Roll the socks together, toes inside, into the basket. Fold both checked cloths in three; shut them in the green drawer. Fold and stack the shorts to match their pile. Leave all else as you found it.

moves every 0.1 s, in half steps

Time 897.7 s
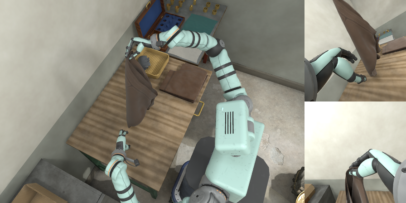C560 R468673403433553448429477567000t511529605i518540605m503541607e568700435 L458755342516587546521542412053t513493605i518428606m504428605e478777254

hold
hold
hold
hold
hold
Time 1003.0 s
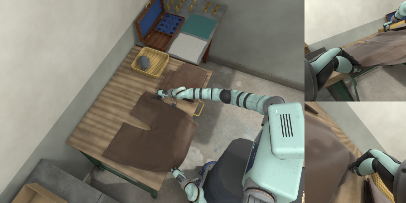C560 R495834449462591515415459533000t512540602i518538604m504538604e599783417 L520833324493580559583537459000t511466605i518459605m503457606e571801220

hold
R502498500
R502498500
R502498498
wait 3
R502498502
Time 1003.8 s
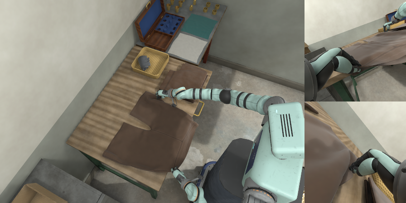C560 R495835449462591515415459533000t512540602i518538604m504538604e599783417 L520833324493580559583537459000t511466605i518459605m503457606e571801220

R503498505
R504498507
R506498509
R506498511
R505498513
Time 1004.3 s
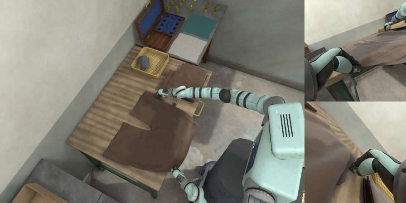C560 R495835452462591515415459533000t512540602i518538604m504538604e599781418 L520833324493580559583538459000t511466605i518459605m503457606e571801220

R505498515
R507498513
R507498513
R505498513
R505498513
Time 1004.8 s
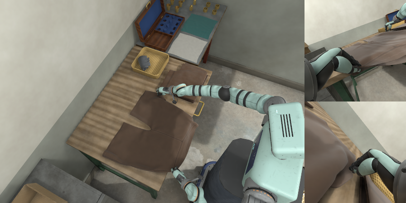C560 R496835456462591515415459533000t512540602i518538604m504538604e597778419 L521833324493580559583538459000t511466605i518459605m503457606e571801220

R506498511
R506498511
R506498511
R506498509
R505498505
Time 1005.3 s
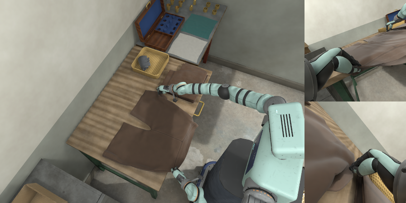C560 R497835459462591515415459533000t512540602i518538604m504538604e596775420 L520833324493580559583538459000t511466605i518459605m503457606e571801220

hold
hold
hold
R504490497500498498500t505521488i497485491m500494496
R505478495497496495500t502503498i500502500m499508501
R507466492496496491500t501480503i500519502m499520502
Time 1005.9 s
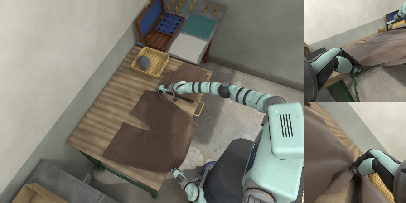C560 R497833459464592514414461532000t512540602i519540605m505540604e596773422 L520833324493580559583537459000t511466605i518459605m503457606e571801220

R506458491496494489500t501476502i500522501m499522501
R508452490496490489500t500475502m499520501
R512448489497488486500t500486500i499513499m500512500
R514448489496486482500
R512448489496484480500
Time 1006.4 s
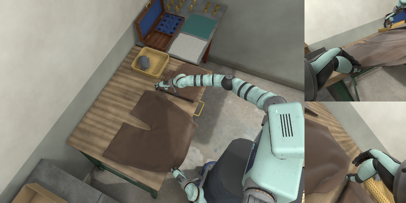C560 R500821457475597508407474525038t513514604i518564605m504565605e600765430 L521833324493580559583537459000t511466605i518459605m503457606e571801220

R512450487496482482500i500501500
R514448489496482482500
R516450487496482482500
R516450488498482482500
R516450488498482482500
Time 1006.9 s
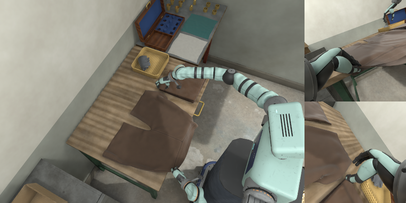C560 R504809454491600503401491509040t513513604i518565605m504566605e600756433 L520833324493580559583537459000t511466605i518459605m503457606e571801220

R518450488496484480500
R518454488496484482500
R516460488497486484500
R512466491498490488500
R511474492498492490500
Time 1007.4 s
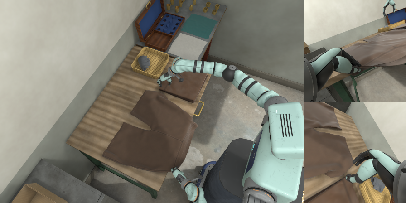C560 R508798451506600500400506496040t513513604i518565605m504566605e598749433 L520833324493580559583537459000t511466605i518459605m503457606e571801220

R507486494
R504494497502498498500
hold
hold
R504504497501504504500t500505500i500495500m500495500
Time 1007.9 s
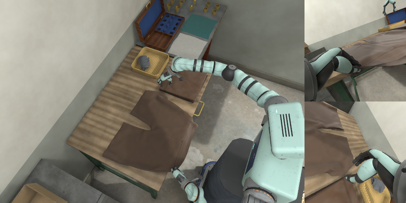C560 R509797451509600501401509493040t513513604i518565605m504566605e598748433 L520833324493580559583537459000t511466605i518459605m503457606e571801220

R505512497501506506500
R509522496504508507500t500505500m500495500
R511528496504512511500t500504500i500496500m500495500
R511532494505514513500t500504500i500496500m500495500
R509536494505514513500t500504500i500496500m500495500
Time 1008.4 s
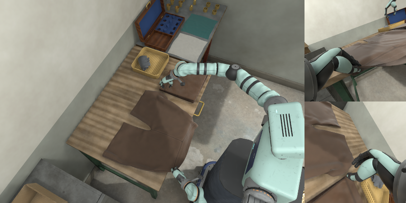C560 R510804450500600504400500503026t513520604i518558605m504558605e605752437 L521833324493580559583537459000t511466605i518459605m503457606e571801220

R509536494505514513500t500504500i500496500m500495500
R509536494507514515500t500504500i500496500m500495500
R507538492507514515500t500504500i500496500m500495500
R505536495505514513500t500504500i500496500m500494500
R505536495507514513500t500504500i500496500m500494500
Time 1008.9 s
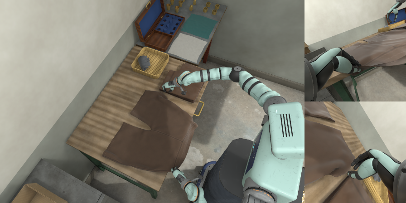C560 R511815449488599510402487516014t513525604i518552605m504550606e611759438 L521833324493580559583537459000t511466605i518459605m503457606e571801220

R503538493511514512500t500504500i500496500m500494500
R501538494514516509500t500504500i500495500m500494500e501538485
R501536496516518509500t500505500i500495500m500495499
R501536494516518509500t500505500i500495500
R501536494516518507500t500505500i500495500
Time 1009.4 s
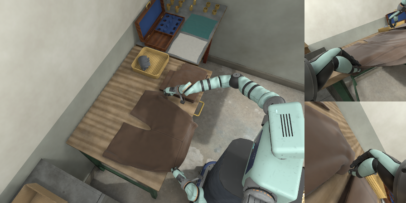C560 R511826448482595524408475529000t513532605i518546605m504542605e612770433 L520833324493580559583537459000t511466605i518459605m503457606e571801220

R501534494514514507500t500505500i500496500
R501532496511510506500t500503499i500497499m500499500
R502526498507506503500t501514494i499490496m500495498
R502516498t502517492i499488494m500494497
Rt501508497i499494498m500498499
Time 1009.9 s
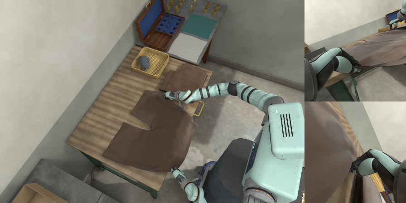C560 R511834448481592533411469534000t513537603i519542605m504540604e611779428 L520833324493580559583537459000t511466605i518459605m503457606e571801220

R502500498t501507498m500497499
Rt502518492i496488494m501494497
Rt504529483i497479488m501490494
R502496500m501490494
Rt505526484i496482490
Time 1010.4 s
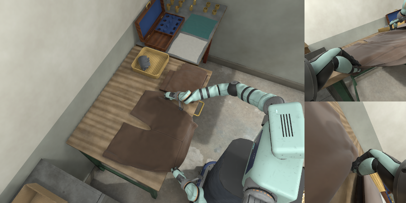C560 R511835448481592533411469534000t512541602i518538604m503539604e611779428 L520833324493580559583537459000t511466605i518459605m503457606e571801220

hold
Rt506524485
R502498500i498483490
hold
R500500500
R500500500
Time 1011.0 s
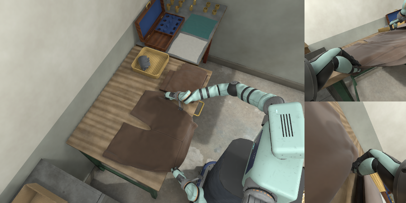C560 R511835448481592533411469534000t511542602i517538604m503539604e611780427 L520833324493580559583537459000t511466605i518459605m503457606e571801220

R502500500
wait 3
R502500502
R503500505
R506500507
R506500509
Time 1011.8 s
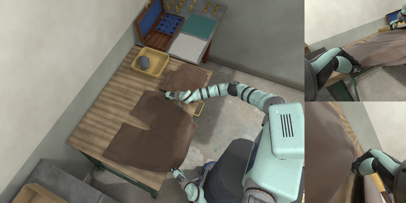C560 R511835449480592533411469534000t511542602i517538604m503539604e611779428 L520833324493580559583537459000t511466605i518459605m503457606e571801220

R506500511
R508498511
R508498511
R506498511
R506498511
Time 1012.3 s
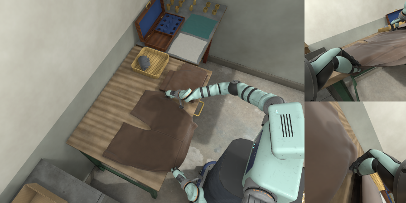C560 R512835451480592533411469534000t511542602i517538604m503539604e612779429 L520833324493580559583537459000t511466605i518459605m503457606e571801220

R506498509
R505496505
R505496503
hold
R502498502
hold
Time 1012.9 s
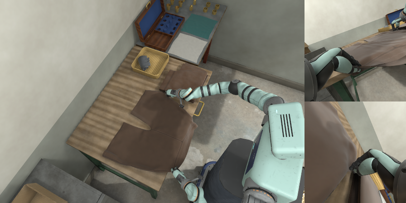C560 R513835453481592533411469534000t511542602i517538604m503539604e613778429 L520833324493580559583537459000t511466605i518459605m503457606e571801220

hold
R502488500498498498500
R502476500495496497500t505517490i499489494m501495497
R502464500493494495500t503497500i500506501m500508501
R502456498491492496500t502478503i501523502m501523502
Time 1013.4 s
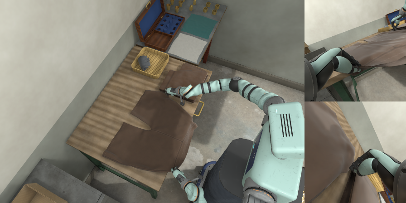C560 R513830453482594528409473532000t511541601i517542605m502542604e613775432 L520833324493580559583537459000t511466605i518459605m503457606e571801220

R501450496490490492500t502473503i501524501m501525502
R501448496489488488500t502475503m501517501
R502450498488486484500i500510499m501508499
R501450496488484484500
R501448496488482482500i500502500
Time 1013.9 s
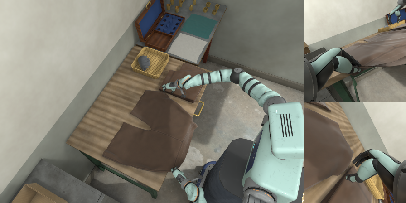C560 R513817452491598517403488522039t513514605i518565605m503565605e612761437 L520833324493580559583537459000t511466605i518459605m503457606e571801220

R501448496488482482500m500501500
R501450494488484482500
R501452494490484482500
R501452494490484482500
R502454491488484484500
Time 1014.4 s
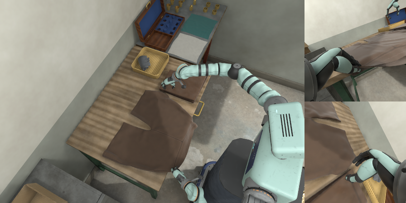C560 R514804450507600507400506506040t513513605i518565605m503565605e607751438 L520833324493580559583537459000t511466605i518459605m503457606e571801220

R502458491488484484500
R501462494491486486500
R500468492493488487500
R503476493496492491500
hold
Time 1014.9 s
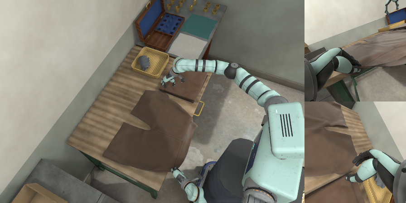C560 R514797448517599502402517495040t513513605i518565605m503565605e601747435 L520833324493580559583537459000t511466605i518459605m503457606e571801220

R502494498500498498500
hold
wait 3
B500500501
L502496502 B500499502
L503496504500502500500 B500499503
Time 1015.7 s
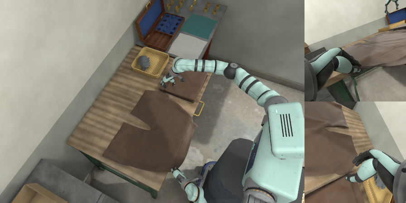C560 R514796448518598502402518494040t513513605i518565605m503565605e600747435 L521833324493580559583537459000t511466605i518459605m503457606e571801220

L503498504 B501499505
L503498504500502500500 B501499506
L503498505500504500500 B501499507
L503498505 B501498508
L504496507502504500500 B501498509
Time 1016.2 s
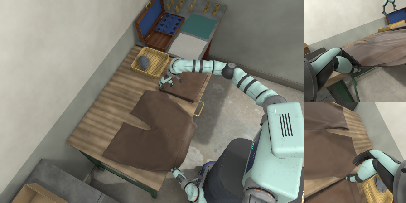C560 R510796446518598502402518491040t513513605i518565605m503565605e597747435 L520833324493581559583537459000t511466605i518459605m503457606e572801221

L504496509502504500500 B502498510
L504498509500504500500 B502498511
L504498509500506500500 B502497512
L504496509500506500500 B502497513
L505496513500506500500 B502497514
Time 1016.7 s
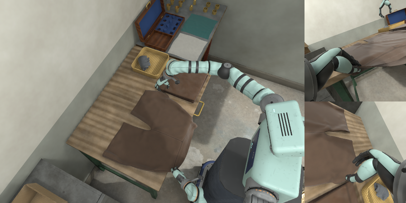C560 R504797443518598503402518487040t513513605i518565605m503565605e591747436 L520833324493580559583538459000t511466605i518459605m503457606e572800221

L505498513500506500500 B502497515
L505498513500506500500 B502496516
L505496513500508500500 B502496517
L507496515500508500500 B502496517
L506496517500508500500 B503496518
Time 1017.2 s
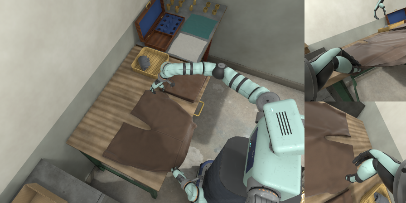C560 R496796437517598504404518481040t513513605i518565605m503565605e583747436 L521833324493580559583538458000t511466605i518459605m503457606e573800222

L506498517500508500500 B503496519
L506498517500508500500 B503496520
L508496517502508500500 B503496521
L508496519502508500500 B503496521
L506496519500510500500 B503495522
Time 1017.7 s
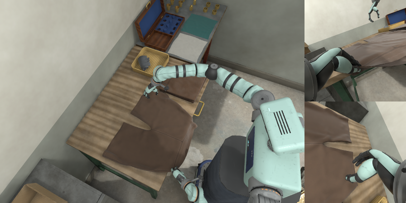C560 R486796430517598505405518473040t513513605i518565605m503565605e573747435 L521833324493580560583538459000t511466605i518459605m503457606e575799222

L506496519500510500500 B503495523
L506498519500508500500 B503495523
L508498521500510500500 B503495523
L508496521500510500500e469488507 B504495523
L506496519500510500500 B504495523
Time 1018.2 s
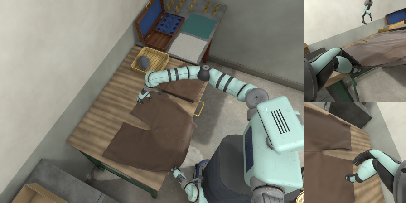C560 R476796420517598507408518465040t513513605i518565605m503565605e562746433 L521833324493580559583538459000t511466605i518459605m503457606e576798223

L506498519500510500500 B503495524
L508498521500510500500 B503495524
L509496523500510500500 B504495524
L506496521500510500500 B504494525
L506496521500510500500 B503494525
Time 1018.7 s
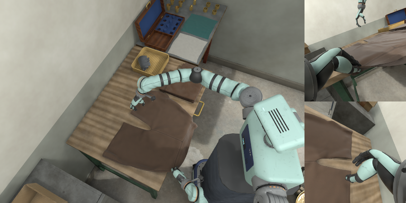C560 R465796409516598508412518456040t513513605i518565605m503565605e550746430 L521833324493580559583538459000t511466605i518459605m503457606e577796224

L507496523500510498500 B503495524
L508496521500510498500 B504495524
L508498519500510500500 B504495524
L506498521500510500500 B503495524
L508496521500510500500 B503495524
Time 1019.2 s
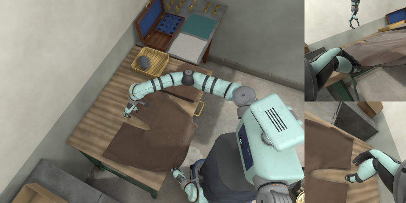C560 R456797397515598510416518448040t513513605i518565605m503565605e539746426 L521834324493580559583537459000t511466605i518459605m503457606e579794225

L508496521500510500500 B504495523
L508496521500510500500 B504495523
L506498519500510500500 B503495523
L506498517500508500500 B503495522
L508496519502508500500 B503495521
